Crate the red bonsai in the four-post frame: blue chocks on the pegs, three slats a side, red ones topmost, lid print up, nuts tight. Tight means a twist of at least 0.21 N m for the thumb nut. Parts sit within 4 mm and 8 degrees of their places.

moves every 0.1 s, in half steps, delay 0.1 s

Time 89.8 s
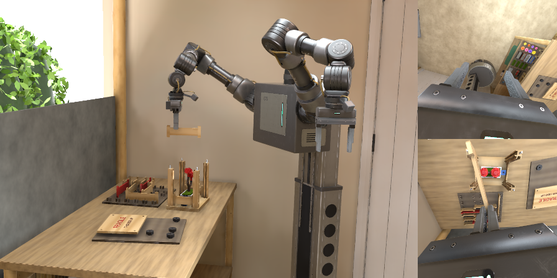C509 R466574780500600500497500400005e481490839 L596565604501600500400501507080e560479655

R526500496500542500500
R526500496500540500500
R525500499499540498500
R525500497499540498500
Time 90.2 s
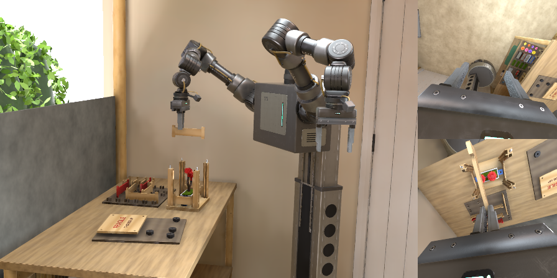C509 R471574779500600500469500405005e482488838 L596565604501600500400500507080e560479655

R525500497500540500500
R525500497500540500500
R526500496502540499500
R526500496501542497500e505494496
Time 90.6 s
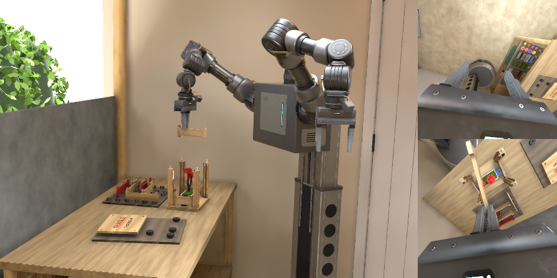C509 R476574778500600499444499417005e482489839 L596565604501600500400501507080e560479655

R526500496499542498500
R525500499500540500500
R525502499500540500500
R525506497500540500500
